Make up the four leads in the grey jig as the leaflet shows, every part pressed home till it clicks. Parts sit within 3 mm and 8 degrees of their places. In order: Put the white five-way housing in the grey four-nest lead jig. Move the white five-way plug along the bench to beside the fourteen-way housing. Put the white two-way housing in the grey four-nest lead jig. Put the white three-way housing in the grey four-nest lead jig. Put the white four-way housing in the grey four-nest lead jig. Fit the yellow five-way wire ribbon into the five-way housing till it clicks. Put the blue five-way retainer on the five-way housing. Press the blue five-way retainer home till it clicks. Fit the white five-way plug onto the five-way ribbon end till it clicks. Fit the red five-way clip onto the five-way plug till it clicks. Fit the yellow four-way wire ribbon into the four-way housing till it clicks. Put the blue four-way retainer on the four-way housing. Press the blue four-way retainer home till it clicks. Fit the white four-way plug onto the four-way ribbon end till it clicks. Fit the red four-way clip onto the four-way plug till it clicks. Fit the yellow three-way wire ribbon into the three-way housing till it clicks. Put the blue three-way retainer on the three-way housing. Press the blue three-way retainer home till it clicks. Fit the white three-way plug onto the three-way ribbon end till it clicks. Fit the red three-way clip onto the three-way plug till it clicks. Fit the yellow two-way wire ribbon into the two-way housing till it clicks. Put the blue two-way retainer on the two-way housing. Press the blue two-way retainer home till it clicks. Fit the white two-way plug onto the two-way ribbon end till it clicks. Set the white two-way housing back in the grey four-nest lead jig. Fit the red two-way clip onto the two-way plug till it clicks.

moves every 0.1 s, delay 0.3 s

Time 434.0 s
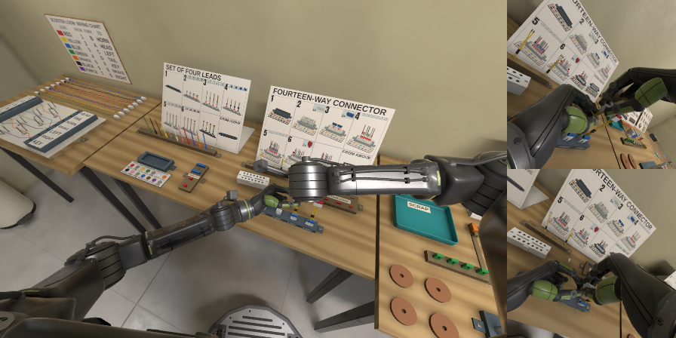C549 R532620332501600503541497591004t515536625i524554625m506555625r490543557l478541552e597563298 L532630333597505475475501403000t514458624i523446625m507446625r490458556l478458551e419614280 E506549

hold
R500500499
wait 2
Rt501511497i498494498m499495498
R500500499t502520493i497490496m499491496r500499501l500500501
R500502499t504530487i496485493m499486493
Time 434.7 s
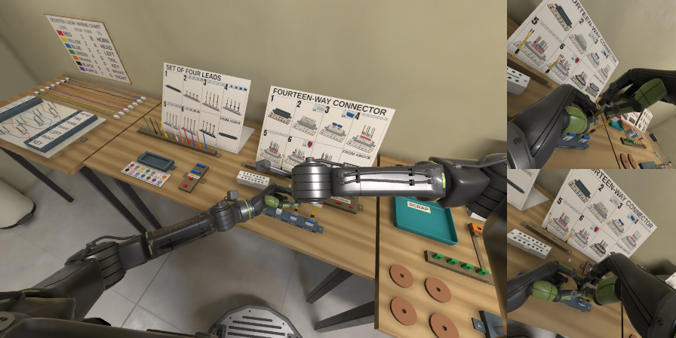C549 R533620332499600503541498591004t514536625i524555626m507556625r490543557l478541552e599563297 L532630333597506475475501403000t514458624i523446625m507446625r490458556l478458551e419614280 E506549

R500504499t504530486r500500499l500501500 Lt503487495r500499500
R500505498t504530486i497485493l500501499e500501500
R500505498r500501498e500501500
R500505498l500500499e500501500
hold
hold
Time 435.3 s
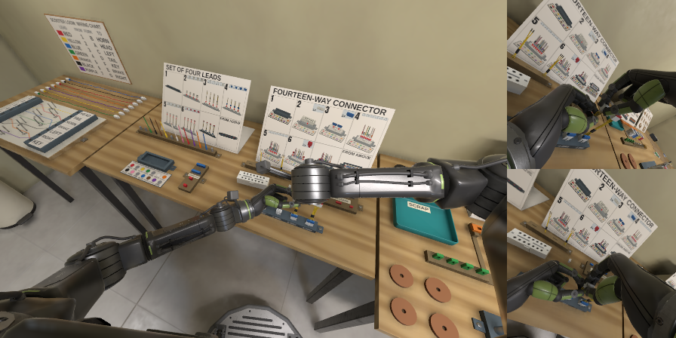C549 R533621332499600503541497591002t514537624i522554625m508555625r490542557l478542552e599564297 L532630333597506475475501403000t514458624i523446625m507446625r490457556l478458551e419614280 E506549

R500505498500500501500
R500507498501500502500
R500508497
R501508497500500501500m497486493
R501507498500500501500
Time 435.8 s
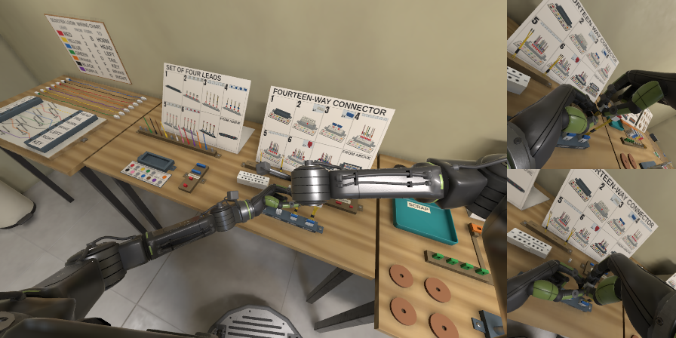C549 R533622332499600504541497591002t514538624i522554625m508555625r490543556l478542551e599564297 L532630333597506475475501403000t514458624i523446625m507446625r490457556l478458551e419615280 E506549

R501507498
Rm502488494
R500506498498500499500
R500504498
R500501499t505529487m499486493
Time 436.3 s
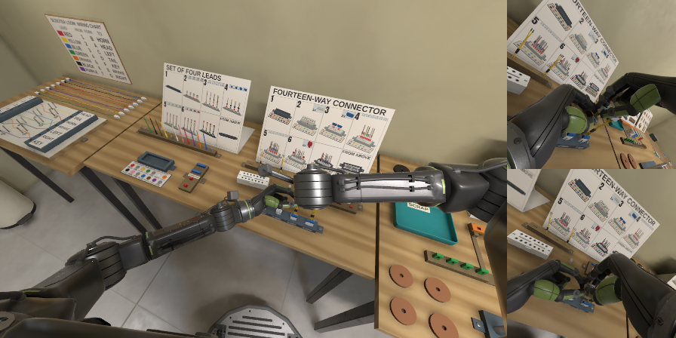C549 R533623332496600505541497591002t513537624i522554625m503555625r490543556l478542551e600565296 L532630333597506475475501403000t514458624i523446625m507446625r490457556l478458551e419615280 E506549

R501499499 Lt504487495m499508496
R501498499
Rm502488494
R500499498
hold
